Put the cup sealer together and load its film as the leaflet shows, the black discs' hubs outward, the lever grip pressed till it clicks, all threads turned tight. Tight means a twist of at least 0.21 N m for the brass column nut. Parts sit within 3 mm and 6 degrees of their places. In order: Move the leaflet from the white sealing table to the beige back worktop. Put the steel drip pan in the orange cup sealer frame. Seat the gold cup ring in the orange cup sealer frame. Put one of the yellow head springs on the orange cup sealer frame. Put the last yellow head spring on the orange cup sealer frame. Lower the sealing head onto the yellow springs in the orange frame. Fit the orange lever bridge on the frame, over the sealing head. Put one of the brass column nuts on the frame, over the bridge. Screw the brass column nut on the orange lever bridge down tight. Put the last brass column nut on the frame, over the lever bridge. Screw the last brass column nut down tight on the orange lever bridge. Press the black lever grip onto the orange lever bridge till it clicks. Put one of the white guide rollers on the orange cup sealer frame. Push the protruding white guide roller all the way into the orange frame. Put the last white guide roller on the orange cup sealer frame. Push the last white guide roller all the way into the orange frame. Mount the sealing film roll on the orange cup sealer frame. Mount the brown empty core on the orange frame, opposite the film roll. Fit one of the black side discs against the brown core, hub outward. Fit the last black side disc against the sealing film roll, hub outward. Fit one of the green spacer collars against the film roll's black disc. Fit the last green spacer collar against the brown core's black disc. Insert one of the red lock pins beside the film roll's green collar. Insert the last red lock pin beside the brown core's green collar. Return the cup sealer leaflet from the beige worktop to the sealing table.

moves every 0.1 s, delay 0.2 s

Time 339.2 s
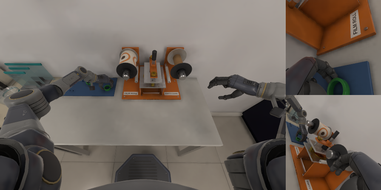C555 R591600328464588530432453557060t515509624i524584625m506584625r490540566l478539560e610607238 L433659383493599512413500450045t515485624i524424625m506425625r490460564l479461558e404579295 E500554

L500487499m500510498r500500497
L501477497501500500500m500509498r500500497l500500498
L506470489506498499500r500500497l500500498
L512468480511496497500
L516471474514495495500r500499497l500499498
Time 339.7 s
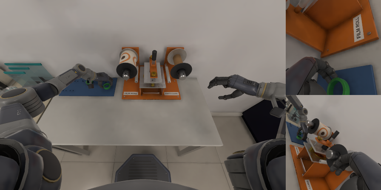C555 R591600328464588530432453557060t515509624i524584625m506584625r490540566l478539560e610607238 L434651381493598516414503449045t515485624i524424625m506425625r490460560l479461554e398574291 E500554

L519477472516496494500
L521480472517496494500
L522480472517495494500r499499499l500499499
L523480472517495494500
L523480471517495494500
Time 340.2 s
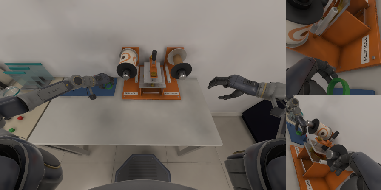C555 R591600328464588530432453557060t515509624i524584625m506584625r490540566l478539560e610607239 L444639369499591542420524445045t515485624i524424625m506425625r490459557l479460552e386569276 E500554

L521480471517495494500r500498499l500499499
L520480472517495494500
L520481472517495494500e493523484
L520481473517495495500e494535481
L520481474517494495500e496537483
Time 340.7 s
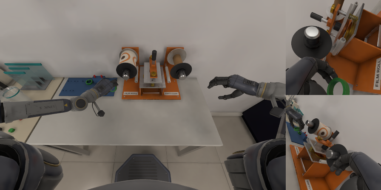C555 R591600328464588530432453557060t515509624i524584625m506584625r490540566l478539560e610607239 L457626353503571571430552451045t515485624i524424625m506425625r490457556l478458551e382558271 E500554

L521481474517494495500
L521482473517495495500
L521482473517495494500
L521482473517495494500
L520481474517495495500
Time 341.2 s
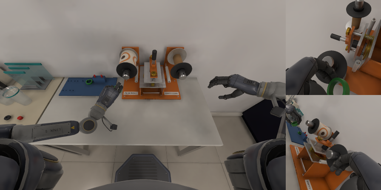C555 R591600328464588530432453557060t515509624i524584625m506584625r490540566l478539560e611607239 L468614340500544590441572464045t515485624i524424625m506425625r490457556l478458551e383579263 E500554

L520482475517495495500
L520483478517495495500
L516487490517495495500
L511492505517495494500
L506497522515495495500e524526504
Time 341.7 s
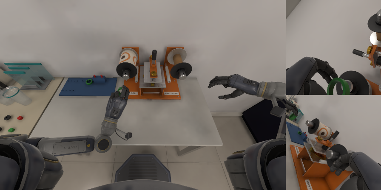C555 R591600328464588530432453557060t515509624i524584625m506584625r490540566l478539560e610607239 L479604329493514599451586485045t515485624i524424625m506425625r490457556l478458551e393599263 E500554

L502501534513496496500e523521506
L500501534509498497500e517513509
L499500527504499499500
L499500515
L499499504
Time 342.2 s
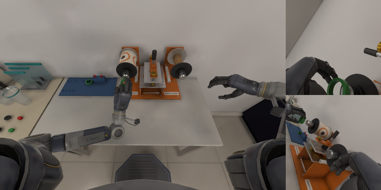C555 R591600328464588530432453557060t515509624i524584625m506584625r490540566l478539560e610607239 L480603344487494599457590500045t515485624i524424625m506425625r490457556l478458551e404609266 E500554

hold
hold
L498500504
L497499509500501500500
L498499509
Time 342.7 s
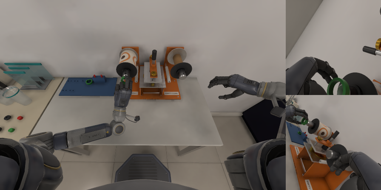C555 R591600328464588530432453557060t515509624i524584625m506584625r490540566l478539560e610607239 L480602346487494599457590500045t515485624i524424625m506425625r490457556l478458551e404608268 E500554

L499499508
L499499509
L499499511
L500500512
L500500513
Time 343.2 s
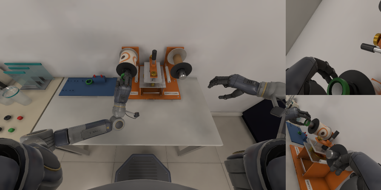C555 R591600328464588530432453557060t515509624i524584625m506584625r490540566l478539560e610607239 L479602352488494599457590500045t515485624i524424625m506425625r490457556l478458551e405608270 E500554

L499499512
L499499510
L499499505
hold
hold
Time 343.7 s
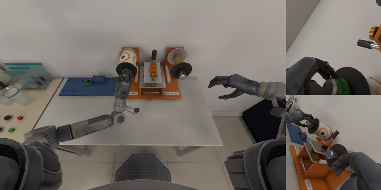C555 R591600328464588530432453557060t515509624i524584625m506584625r490540566l478539560e610607239 L480602358488494599457590500045t515485624i524425625m506425625r490457556l478458551e406607273 E500554

hold
Lt500491499i500505500m500504499
L499500499t501500500i500501500m500501500
L499500498t500501500i500499500m500499500
Lt500502500i500497500m500497500
L499500497t500503500i500496500m500496500
L499499495t500507500i500492500m500491500r500501502l500501501
L500499490t500508500i500490500m500489500r500503503l501503503
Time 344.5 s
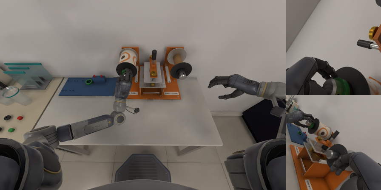C555 R591600328464588530432453557060t515509624i524584625m506584625r490540566l478539560e610607239 L479602358488494599457590500051t515488624i524421625m506422625r490457556l478458551e406607273 E500554

L499499483500500499500r500501505l500501504
L492494476498498497500r500501503l500501503
L484489476495497495500r500500502l501501505
L473483489491495493500i500499500r500500502
L464477504489493490500r500500502l501500504
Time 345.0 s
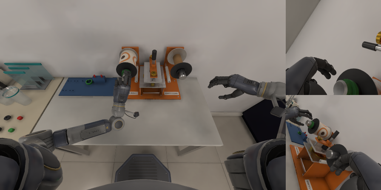C555 R591600328464588530432453557060t515509624i524584625m506584625r490540566l478539560e610607239 L477601350486497599460592497069t515495624i524411625m506411625r490459561l478460555e404608269 E500554

L461475511488492489500r500500502l500500502
L461475512487493489500r500500502
L461476512487493489500r500500502
L462478512487492489500r500500502
L464482512487492489500
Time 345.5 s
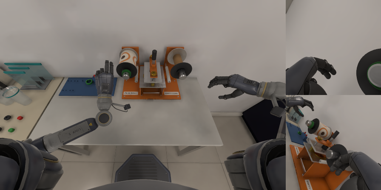C555 R591600328464588530432453557060t515509624i524584625m506584625r490540566l478539560e611607239 L457590353476523594480594472070t515496624i524411625m506411625r490459564l479461559e396604258 E500554

L465488513488493489500r500501501
L466495515488493489500
L468501517487492489500
L470508518487492489500e497491514
L471514519487492489500e497490514
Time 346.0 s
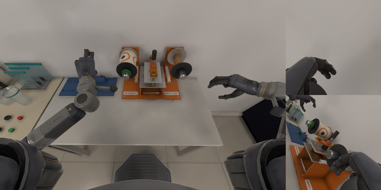C555 R591600328464588530432453557060t515509624i524584625m506584625r490540566l478539560e611607239 L436585361471553580508584446070t515496624i524411625m506411625r490460566l479461559e394602258 E500554

L473520519487492489500e499493513
L474525520488493489500e501495513
L474528521488493489500e501495514
L475530522487492489500e502494516
L475531522487492489500e504494518
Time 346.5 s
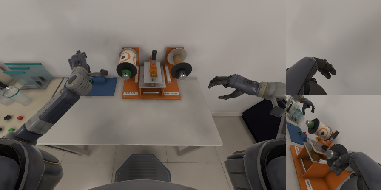C555 R591600328464588530432453557060t515509624i524584625m506584625r490540566l478539560e610607239 L423596371474574562530567432070t515496624i524411625m506411625r490460566l479461559e393598263 E500554

L475531522487493489500e504493518
L474532522487493489500e504491520
L474532522487492489500
L474532522487492489500
L474531523488493489500
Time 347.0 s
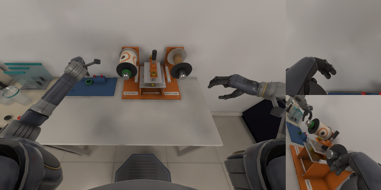C555 R591600328464588530432453557060t515509624i524584625m506584625r490540566l478539560e611607239 L409615383485592537552539424070t515496624i524411625m506411625r490460566l479461559e395594273 E500554

L474532523488493489500
L475533522488493489500
L479538518490494491500
L483541513492495494500
L490535507496497497500
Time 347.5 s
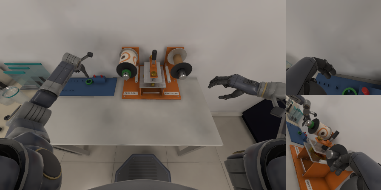C555 R591600328464588530432453557060t515509624i524584625m506584625r490540566l478539560e611607239 L396634395503599513568507427070t515496624i524411625m506411625r490460566l479461559e402589288 E500554

L496526502499499500500e512500509
L499515498
L499504498
hold
hold
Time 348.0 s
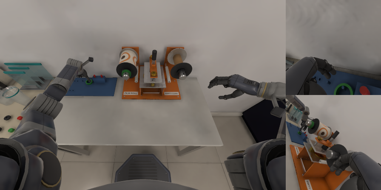C555 R591600328464588530432453557060t515509624i524584625m506584625r490540566l478539560e611607238 L393648397507599507571500429070t515496624i524411625m506411625r490460566l479461559e410588296 E500554

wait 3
L500499499
hold
hold
L500507499t500494500i500505500m500505500
L500515499
L501519498t500495500i500505500m500505500
L500518498t500495500i500505500m500505500
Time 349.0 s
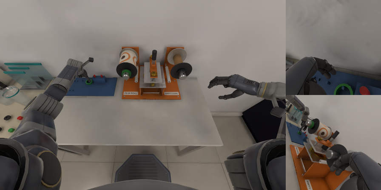C555 R591600328464588530432453557060t515509624i524584625m506584625r490540566l478539560e611607239 L393651397507599507571500429064t515493624i524413625m506414625r490460566l479461559e411588296 E500554

L500514499t500495500i500505500m500505500
L500509499i500505500m500505500
L500504498t500496500i500505500m500505500
Lt500496500i500505500m500505500
Lt500501500i500505500m501500500
